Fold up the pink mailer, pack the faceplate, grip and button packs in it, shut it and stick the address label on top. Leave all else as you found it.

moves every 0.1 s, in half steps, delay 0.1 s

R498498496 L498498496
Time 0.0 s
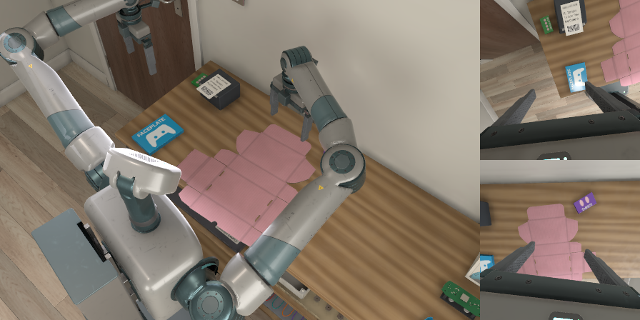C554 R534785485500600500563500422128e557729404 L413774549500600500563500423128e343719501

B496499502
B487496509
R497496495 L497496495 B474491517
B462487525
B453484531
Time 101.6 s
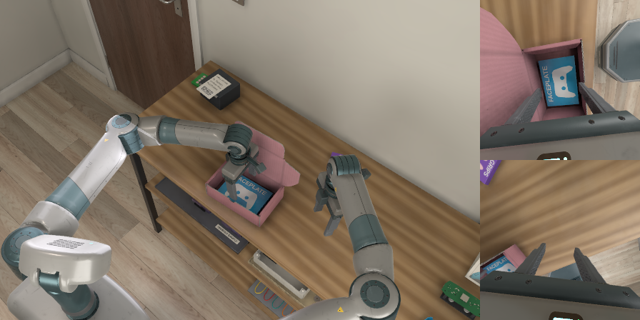C554 R558812415492600498518500402074e565745331 L498821454506600508442510419096e411766465

R554504539504614509500e495504515 L385468448500500500495
R554502539506614509511 L372480446
R556502539507614507500 L368484445500500500495e407474525
R557502536507616507511 L367484441e408466521
R557504536509616506500 L367484441498500502495e410466517
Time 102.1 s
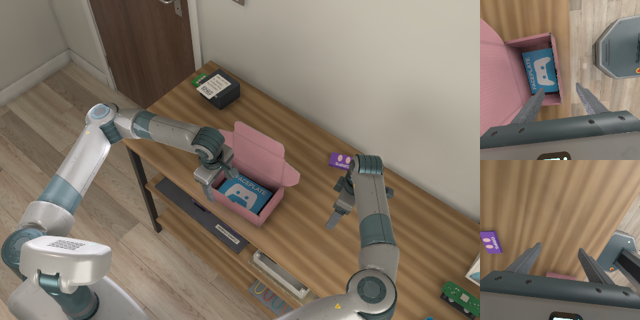C554 R570813423488599508442500418095e564746333 L478813444507599509442512420081e396762471

R560504538509616504511 L374488444
R562502537511614502500 L407492458496500503495
R562502537511614502511
R563502535512614500500 L478498490498500502495
R561504534512610498500
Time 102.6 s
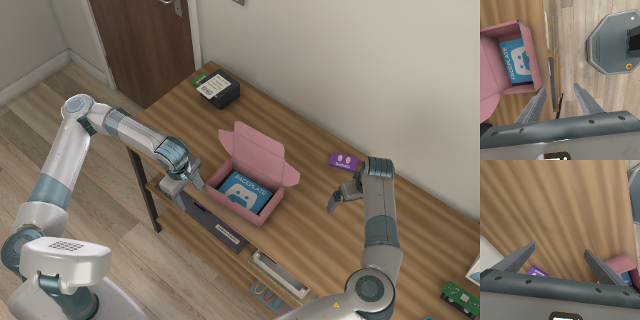C554 R582814431497598521401500485128e564746333 L456811435507599509442512420071e381757473

R545502522510580498500 L496498499500500500495
Re495494515
L498498498500500500495
R500496500
L500500498500500500495
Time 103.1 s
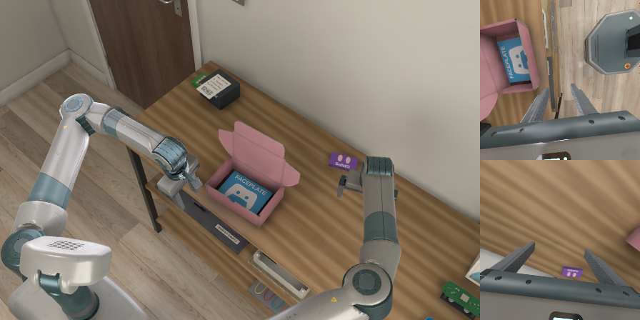C554 R590815435509597525406500534128e563745336 L456811435507599509442511420056e380757473

hold
L498498498500500500495
hold
L498498498500500500495
R496496499
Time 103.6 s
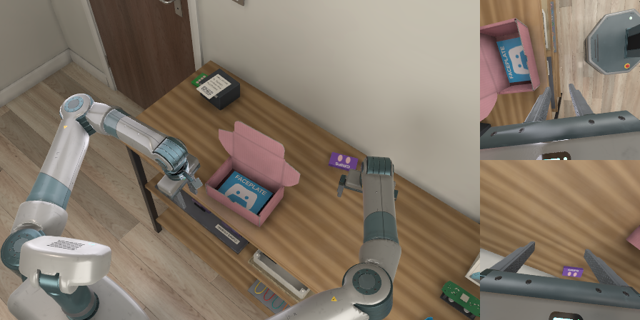C554 R590815435509596525406500535128e563745336 L456811435506599509442511420046e380757473

L498498498500500500495
hold
L498498498500500500495
hold
hold
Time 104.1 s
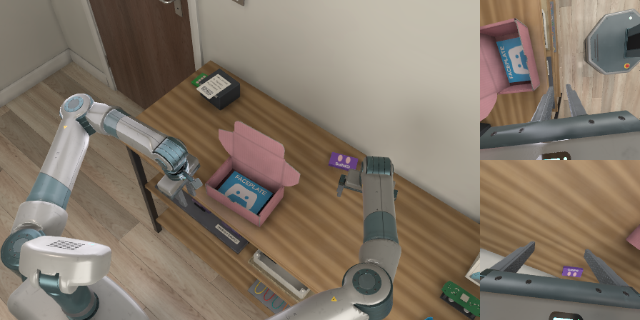C554 R590815435509596525406500535128e563745336 L456811435506599509442511420031e380757473

B503502500
B510510500
B521520501
B531529501
B538535502
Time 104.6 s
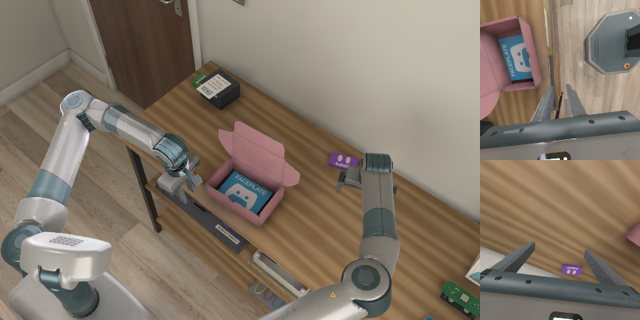C554 R590814440509596525406499535128e562745342 L455810440506599510442511420031e380757479

B542539502
B542540502
B539537501
B534531501
B526524501
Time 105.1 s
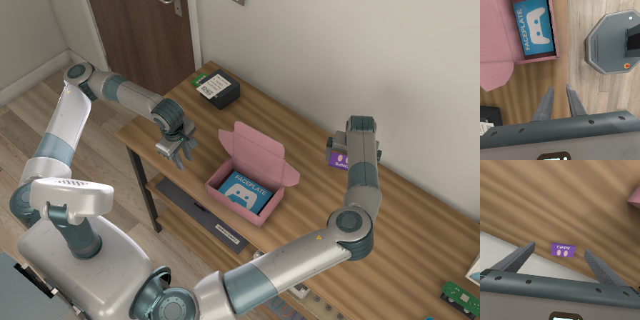C554 R585815473509597525406500534128e559745373 L450811472506599509442511419031e375757509

B515515501
hold
hold
hold
hold
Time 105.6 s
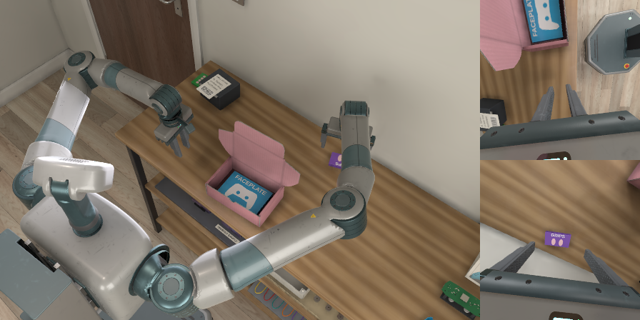C554 R583815483509596525406500534128e557744383 L448811481506599509442511419031e373756519

hold
hold
hold
hold
hold
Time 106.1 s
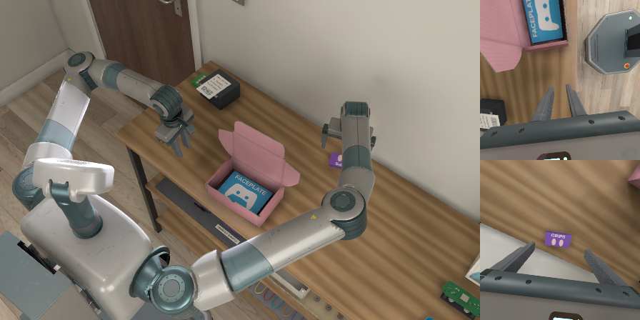C554 R583815483509596525406500534128e557745383 L449811481506599509442511419031e373757519

hold
hold
hold
hold
R507532515
R516568532
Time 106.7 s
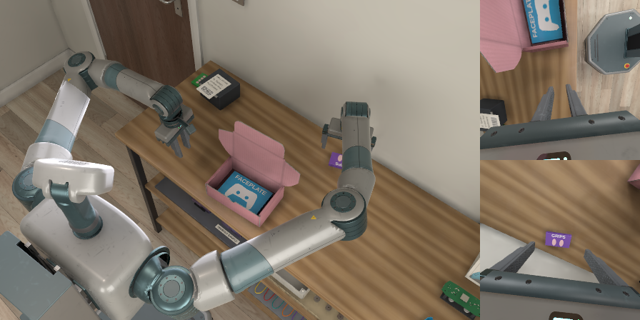C554 R583815483509596525406500534128e557745383 L449811481506599509442511419031e373757519

R519598541498498500500
R517606542
R511604529
R504594513
R501564504
